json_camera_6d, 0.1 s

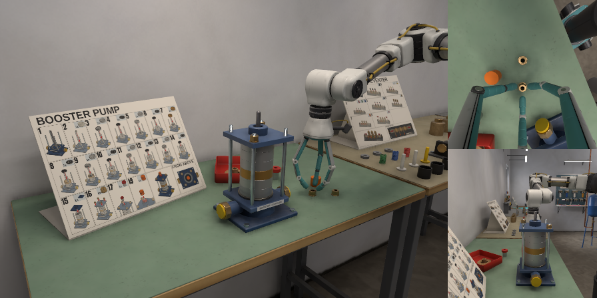R 261 104 1067, -2 95 30, -46 26 -85, 27, tips 0 -20 199, 17 10 199, -17 10 199. Camera 458, 1 -95 -31
{"arm": {"position": [0.261, 0.104, 1.067], "rotation": [0.890, 0.150, -0.430, -0.455, 0.262, -0.851], "gripper": 0.027, "thumb": [0.000, -0.020, 0.199], "index": [0.017, 0.010, 0.199], "middle": [-0.017, 0.010, 0.199]}}

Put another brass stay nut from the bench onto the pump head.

{"arm": {"position": [0.261, 0.121, 1.072], "rotation": [0.891, 0.153, -0.428, -0.455, 0.269, -0.849], "gripper": 0.028, "thumb": [0.000, -0.020, 0.200], "index": [0.018, 0.010, 0.199], "middle": [-0.018, 0.011, 0.200]}}
